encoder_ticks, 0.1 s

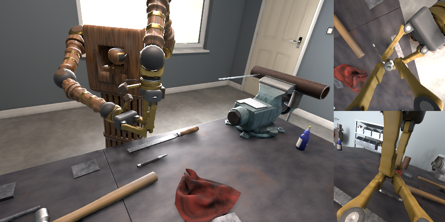R joints 62 -12 87 62 104 -16 -41, 485 324 99, 40 92 2, 92 -40 2, 15. L joints 143 7 -11 100 6 -39 112, 485 330 132, 6 -3 -100, -78 -63 -3, 27. Torso joints 345. Camera 1008 524 457, -87 -22 -45, -27 96 6
2756,1914,3033,2748,3231,1871,1584,15,3670,2123,1924,3184,2117,1608,3319,27,345

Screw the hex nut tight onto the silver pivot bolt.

2755,1913,3033,2747,3231,1871,1584,0,3673,2143,1941,3183,2076,1608,3244,17,345
